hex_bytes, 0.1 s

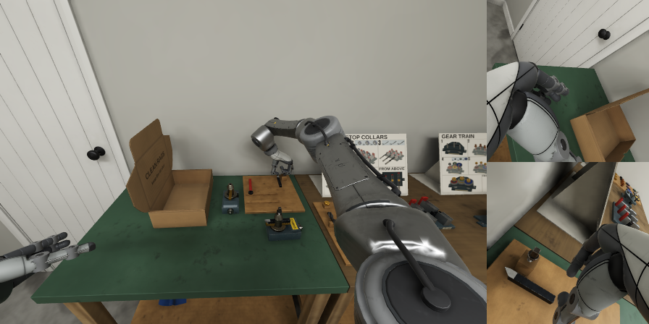R 188 492 756, 0 100 0, 100 0 1, 12, tips 16 30 122, 18 71 123, 6 47 80, -11 44 71. L -340 316 237, 46 29 84, 86 -37 -34, 104, tips 9 10 133, 25 -112 135, 6 -113 135, -11 -113 131. Base. Camera 573, 0 49 87, 100 0 0

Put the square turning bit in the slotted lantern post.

7FF7FF85D800800800E17800800800800800800800800800800800800800800800800800800000800800800800800800800800800800800800800800800
